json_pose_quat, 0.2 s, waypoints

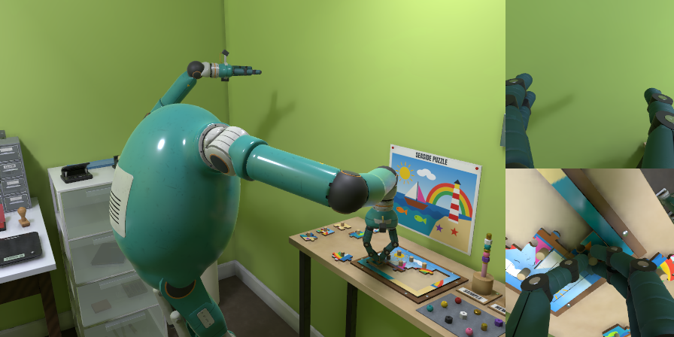R 426 -402 40, -1 0 -100, -76 66 0, 2, tips 0 -10 145, 12 9 147, -12 10 147. L 451 348 533, 96 -27 -7, -27 -96 2, 126, tips 0 75 145, 12 -74 147, -12 -74 147. Base. Camera -451 -1201 650, 48 83 -28, 86 -50 -3
{"right": {"position": [0.426, -0.402, 0.040], "rotation": [0.003, 0.415, -0.910, -0.001], "gripper": 0.002, "thumb": [0.000, -0.010, 0.145], "index": [0.012, 0.009, 0.147], "middle": [-0.012, 0.010, 0.147]}, "left": {"position": [0.451, 0.348, 0.533], "rotation": [0.100, 0.725, -0.090, 0.675], "gripper": 0.126, "thumb": [0.000, 0.075, 0.145], "index": [0.012, -0.074, 0.147], "middle": [-0.012, -0.074, 0.147]}, "base": [0.000, 0.000, 0.000]}

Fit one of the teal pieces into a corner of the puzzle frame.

{"right": {"position": [0.426, -0.402, 0.037], "rotation": [0.003, 0.414, -0.910, -0.001], "gripper": 0.000, "thumb": [0.000, -0.008, 0.145], "index": [0.012, 0.008, 0.146], "middle": [-0.012, 0.009, 0.146]}, "left": {"position": [0.451, 0.349, 0.534]}}
